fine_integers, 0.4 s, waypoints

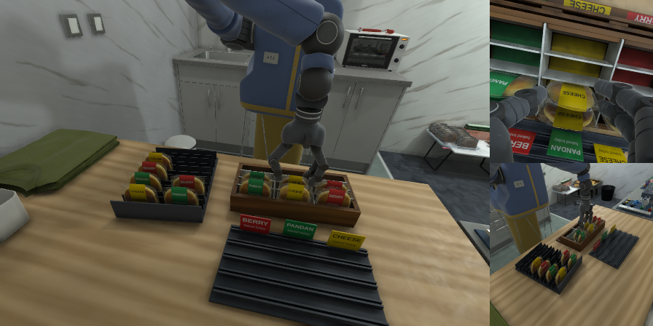R 623 152 102, 2 0 -100, -30 95 0, 66, tips 0 -45 176, 15 40 177, -15 48 178. Base. Camera 1167 160 503, -79 -23 -57, -31 95 5
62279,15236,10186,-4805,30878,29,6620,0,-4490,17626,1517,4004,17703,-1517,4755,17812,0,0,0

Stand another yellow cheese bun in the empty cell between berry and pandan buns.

62289,15236,10209,-4802,30877,31,7502,0,-5010,17636,1517,4523,17703,-1517,5284,17821,0,0,2
